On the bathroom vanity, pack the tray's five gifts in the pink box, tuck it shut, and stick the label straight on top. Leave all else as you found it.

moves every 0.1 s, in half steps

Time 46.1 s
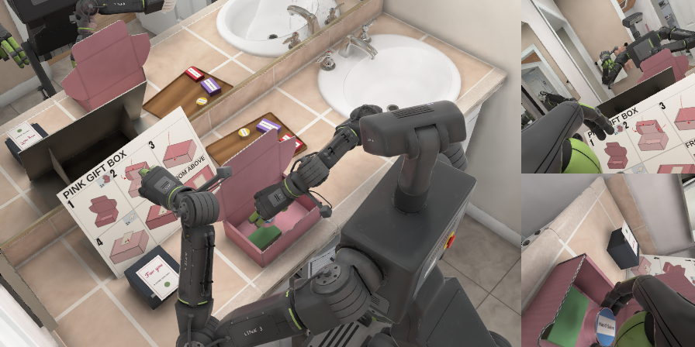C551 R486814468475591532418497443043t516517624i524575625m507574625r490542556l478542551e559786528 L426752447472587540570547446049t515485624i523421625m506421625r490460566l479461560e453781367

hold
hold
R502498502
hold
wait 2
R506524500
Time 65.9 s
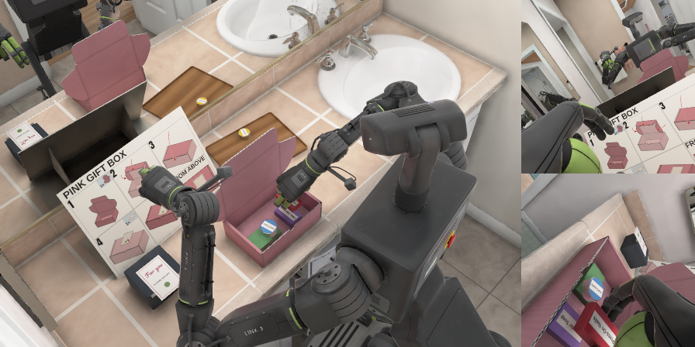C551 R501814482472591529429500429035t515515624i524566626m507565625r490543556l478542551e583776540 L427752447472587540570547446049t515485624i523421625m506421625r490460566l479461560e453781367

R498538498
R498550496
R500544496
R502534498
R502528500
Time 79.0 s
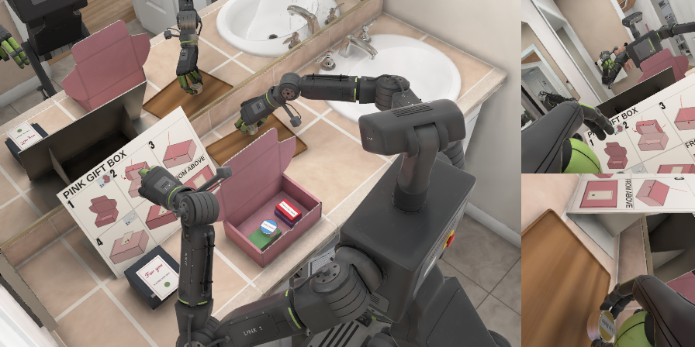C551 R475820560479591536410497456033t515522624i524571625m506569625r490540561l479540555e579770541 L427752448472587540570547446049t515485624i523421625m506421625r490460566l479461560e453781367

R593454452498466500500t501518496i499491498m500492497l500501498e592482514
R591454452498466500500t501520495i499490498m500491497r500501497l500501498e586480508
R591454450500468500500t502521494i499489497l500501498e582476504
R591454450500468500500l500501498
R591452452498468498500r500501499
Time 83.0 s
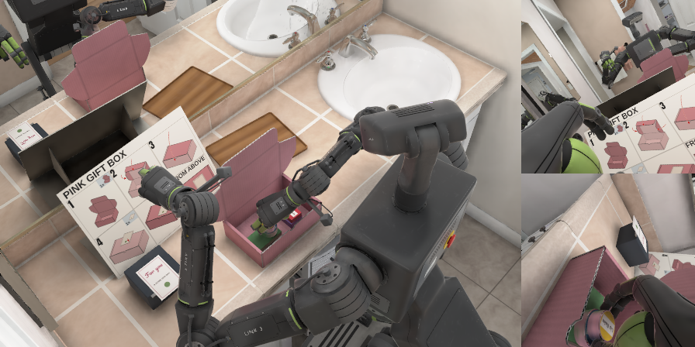C551 R486824468475591532418497443033t515522624i523571625m506569625r490543556l478542551e563789528 L426752447472587540570547446049t515485624i523421625m506421625r490460566l479461560e453781367

hold
Rt502517496i499491498m500493498
Rt502519496i499490498m500492498
Rt502515497i499492498m500493498 Lt500494500i500505500m500505500
R504502500t500505499i500497499m500498499
Rt500499500i500501500m500501500 Lm500505500
R502500500t500497500i500503500m500503500 Lt500496500i500504500m500505500
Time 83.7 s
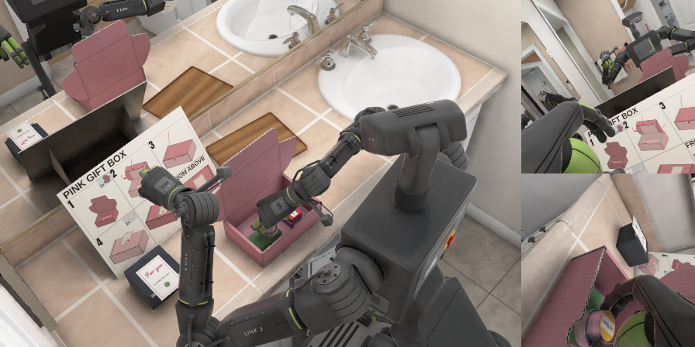C551 R487824468474591532418497443034t514521624i524571625m506570625r490543556l478542551e563789528 L426752447472587540570547446040t515480624i523426625m506425625r490460566l479461560e453781367

R502496500t500495500i500505500m500505500 Li500504500
R502478500t501491500i500510500m500511500r500498504l501498502e492484506 Lt500493499m500503499r500500499l500500499
R504456500t501493500i500507500m500509500r500499504l501498503e486474510 Lt500499500m500501500r499500500l501500500
R504432502t500497500m500505500r500498507l501498506e482464512 Lt501490498i500505499m500505499r500500499l500500499
R504416502e478456512 Lt500502501i500499500m500499501r500500501l501500500
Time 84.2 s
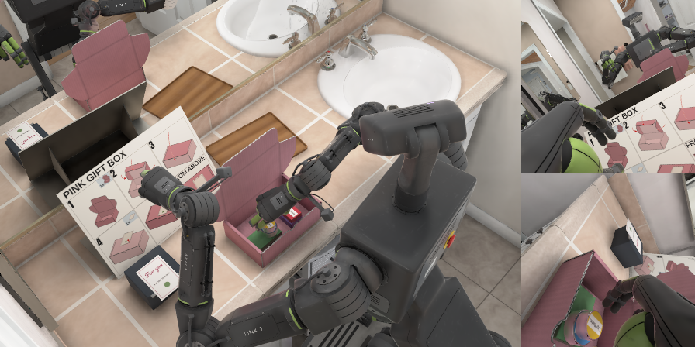C551 R487816469475591532418497443053t515513624i523580625m506580625r490541560l479540554e560784530 L426752447472587540570547446029t515475624i523430625m506430625r490460566l479461559e453781367

R502420502r500500504l500499503 Li500499501m500499501
R502440500r500500502l500500502
R502466500r500500502l500500502
hold
Rr500500502
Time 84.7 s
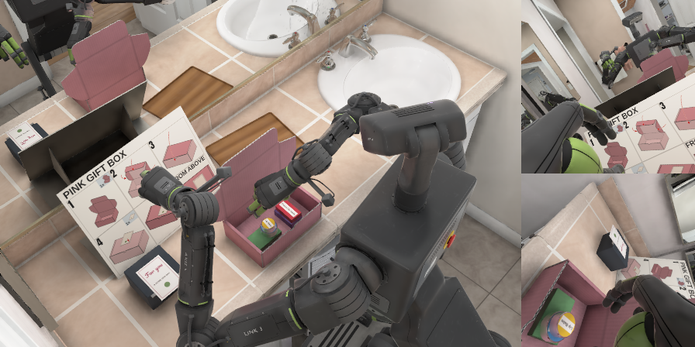C551 R487803469475591532418497443052t515513624i523581625m506580625r490541565l478539559e556777531 L426752447472587540570547446032t515477625i523429626m506429626r490460567l479461559e453781367

R504498500
B499500500
B492503497
B480508490
B466513484
B455517479
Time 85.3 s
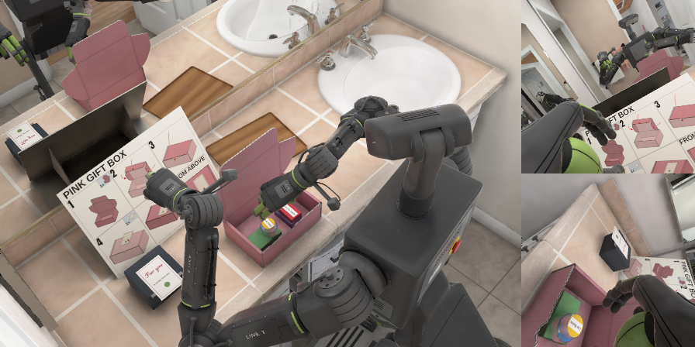C551 R492803465476592532416497446052t515513624i523581625m506580625r490541566l478539559e564777524 L431753445473588540569546444032t515477625i523429626m506429626r490460567l479461559e456781363

B448520476
B446521474
R496500504500500500500 B448520475
R496502506 B455518479
B466514484
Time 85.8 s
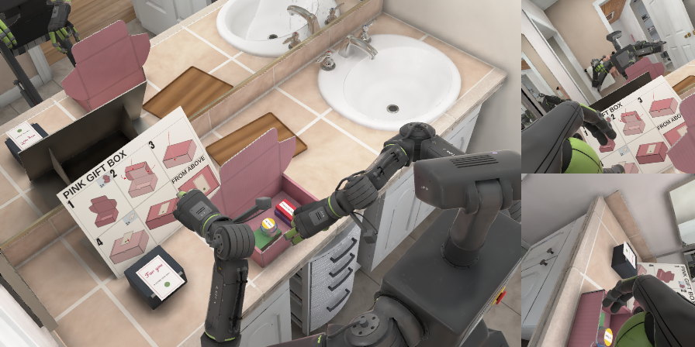C551 R512803444478591535412497453052t515513624i523581625m506580625r490541566l478539559e588777499 L450752430477587543563547438032t515477625i523429626m506429626r490460567l479461559e467781348

B479508490
hold
hold
hold
hold
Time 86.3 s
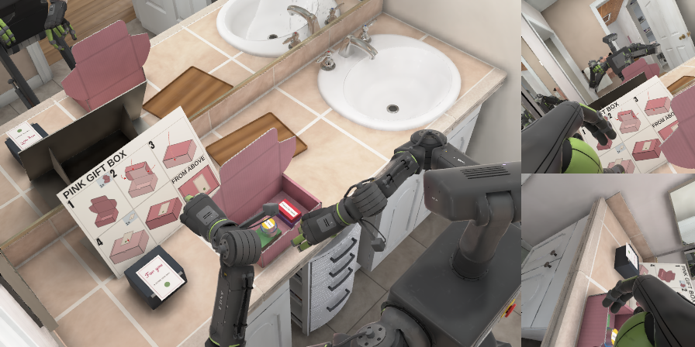C551 R515803442479591535411497455052t515513624i523581625m506580625r490541566l478539559e593777494 L453753429478588543562547437032t515477625i523429626m506429626r490460567l479461559e468781345

hold
hold
hold
hold
hold
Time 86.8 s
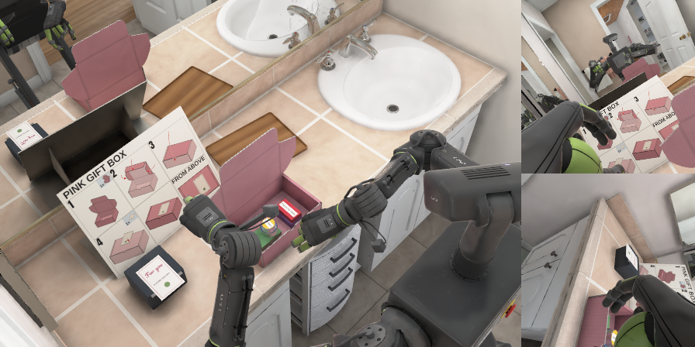C551 R515803441479591535411497455052t515513624i523581625m506580625r490541566l478539559e593777493 L453752427477587543562547437032t515477625i523429626m506429626r490460567l479461559e468781344

hold
R514466518492510502500t500505500i500495500m500495500
R523432538484520506500 L506498502
R529414553480526508500t500505500 L517498530
R533410557478528508500t500504500i500496500m500496500 L531502563500500502500
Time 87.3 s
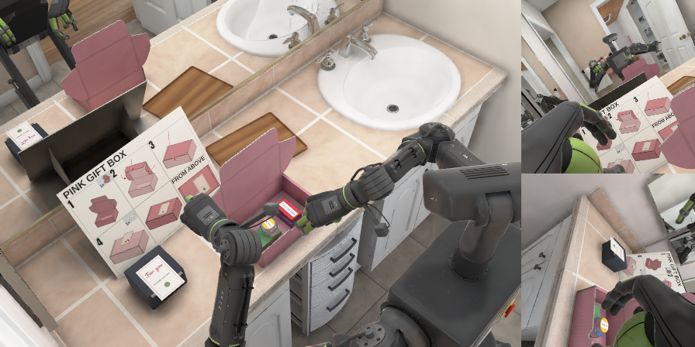C551 R519792447480594529406490467043t515518624i523576625m506576625r490541566l478539559e599773497 L454753430478587543562547437032t515477625i523429626m506429626r490460567l479461559e468781347

R533406561476530508500t500504500i500496500m500496500 L538504583
R531408561476530506500t500504500i500496500m500496500 L540506591500498504500
R531408559476530506500t500502500i500499500m500499500 L540504593
R531412557476530506500t501509498i500496499m500496499r500500498l501500499 L542504591
R525424559478530508500t500503500i500499500m500499500r500500499l501500500 L542504591502500504500
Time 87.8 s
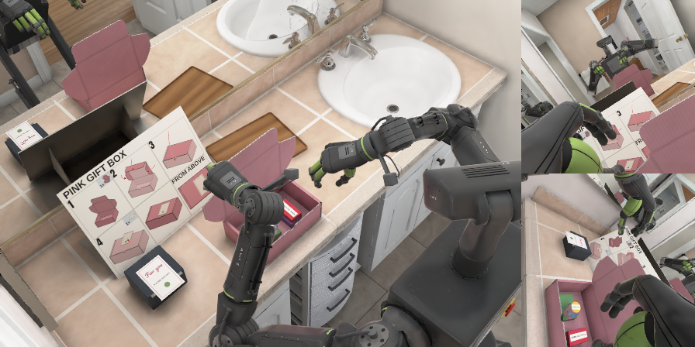C551 R527768463480597512402480497033t515523624i523572625m506571625r490541566l479539559e611763502 L464755454476587542562548438032t515477625i523429626m506429626r490460567l479461559e471779369

R517440562478530508500t501510498i500495499m500495499r500500498l500500499 L542504591
R507462560478528506500t500501500i500500501m500499500r500500501l500500501 L540506591
R499480558478528506500t500496501i500501501m500502501 L538506589500498502500
R493496556478530508500m500503501 L534504577502498504500
R489508554478530508500 L529502561
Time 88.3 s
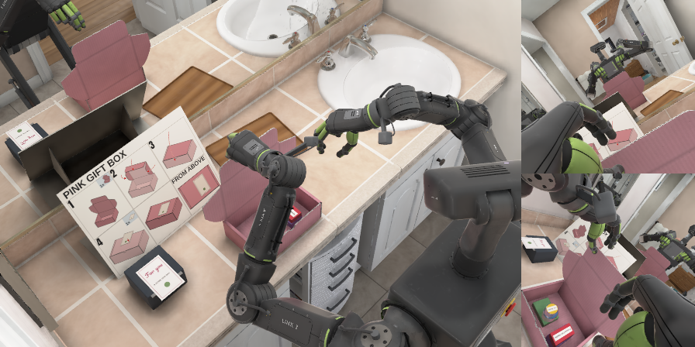C551 R528759480475597498407477529030t515525624i523570626m506570625r490541566l479539560e619761502 L474757479473586542561550438032t515477625i523429626m506429626r490460567l479461559e480777389

R485520554478530508500e518516496 L515500530
R479528556478530506500 L504498506
R477534556478530508500
R475538556478530508500
R477538558478530508500
